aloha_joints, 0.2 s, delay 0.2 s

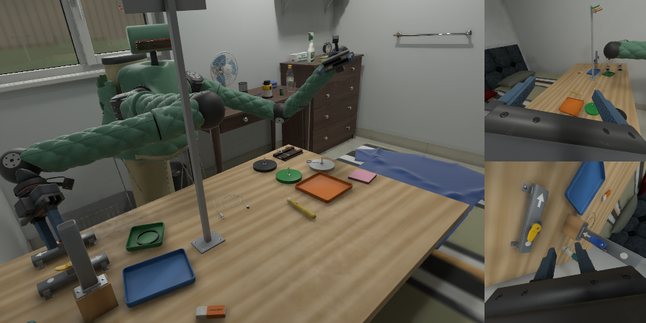R joints 98 16 90 116 -53 -100 -50, 420 -877 132, 66 -27 -71, 75 28 60, 36. L joints 63 23 -25 86 112 -69 117, 890 67 369, 6 -100 -7, -92 -2 -39, 110. Torso joints 506. Base. Camera 1073 -1185 555, -40 81 -42, 91 41 -8
[1.102, 0.409, -0.442, 1.507, 1.948, -1.212, 2.050, 1.00, 1.709, 0.272, 1.573, 2.030, -0.919, -1.745, -0.877, 0.33, 0.506, 0.000, 0.000, 0.000]

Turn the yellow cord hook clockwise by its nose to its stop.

[1.104, 0.408, -0.442, 1.505, 1.948, -1.212, 2.051, 1.00, 1.732, 0.272, 1.558, 1.997, -1.151, -1.632, -0.402, 0.33, 0.505, 0.000, 0.000, 0.000]
